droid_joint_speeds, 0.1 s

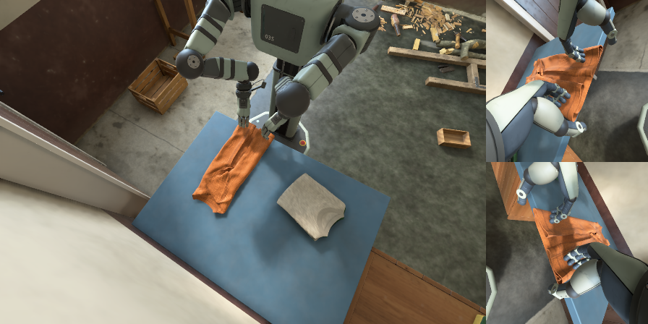R joints 80 3 48 134 81 71 24, 273 -58 855, -2 -1 -100, 89 45 -2, 52, tips 12 7 105, 18 72 105, 4 71 105, -11 72 102. L joints 91 -8 34 136 64 71 28, 273 69 857, -2 1 -100, -89 46 2, 52, tips 12 -7 104, 18 -71 105, 3 -72 105, -11 -72 102. Torso joints 825. Base. Camera 751 259 1748, -30 -23 -93, -52 86 -5

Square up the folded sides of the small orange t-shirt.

[-0.44, 0.40, 0.44, -0.01, 0.33, 0.25, -0.37, 0.36, 0.000, 0.000, 0.000, 0.000, 0.000, 0.000, 0.000, 0.013, -0.001, 0.000, 0.000, 0.000, -0.12, 0.18, 0.14, 0.01, -0.08, 0.13, -0.29, 0.35, 0.000, 0.000, 0.000, 0.000, 0.000, 0.000, 0.000, 0.000, 0.000, 0.000, -0.010, 0.000, -0.004, 0.000, 0.000, 0.00]
